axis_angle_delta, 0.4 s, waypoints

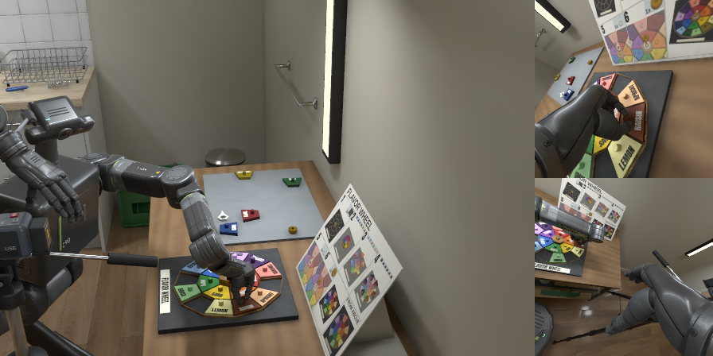R 267 -276 393, -1 1 -100, 100 0 -1, 96, tips 15 -12 123, 21 106 124, 4 106 125, -13 107 122, -28 104 102. L 595 -21 43, 0 -1 -100, -33 -94 1, 3, tips 16 -34 124, 16 -60 125, 7 -45 63, -10 -43 56, -22 -41 51. Base. Camera 1021 -1233 997, -25 87 -43, 96 28 -1

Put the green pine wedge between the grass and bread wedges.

right position: 0.0 0.1 0.0; rotation: -0.99 0.01 0.17 0.1; thumb: 0.0 0.0 0.0
left position: 0.0 0.1 0.0; rotation: 0.95 0.28 -0.12 0.4; gripper: 0.6; thumb: 0.0 0.1 0.0; index: 0.0 -0.2 0.0; middle: 0.0 0.0 0.1; ring: 0.0 0.0 0.0; little: 0.1 0.1 0.0
